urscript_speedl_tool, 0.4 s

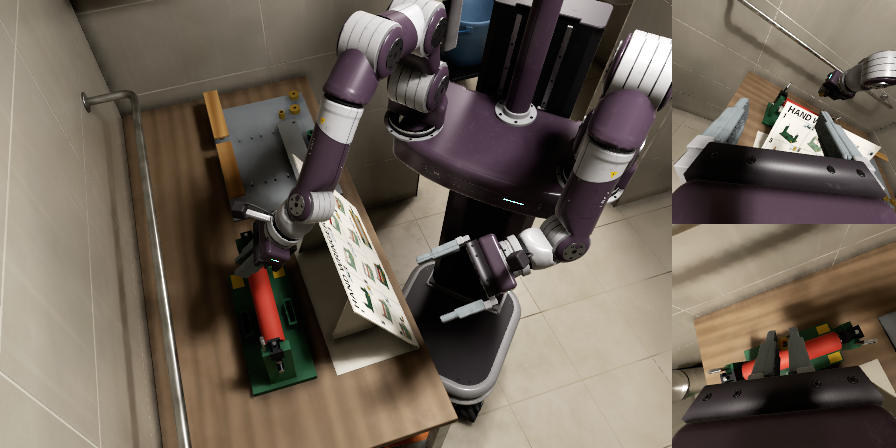R -205 911 591, -63 77 -5, -10 -2 99, 17. L 143 826 485, -92 32 -22, -33 -34 88, 94. Base. Camera 1170, -2 80 60, 100 3 0

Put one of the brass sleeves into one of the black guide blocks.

speedl(in_tool([-0.023, -0.215, -0.068, 0.17, -0.01, -0.22]), a=5) # right
rq_move(222) # right
speedl(in_tool([0.000, 0.000, -0.001, 0.00, 0.00, 0.00]), a=5) # left
rq_move(0) # left
set_base([0.000, 0.000, 0.000])
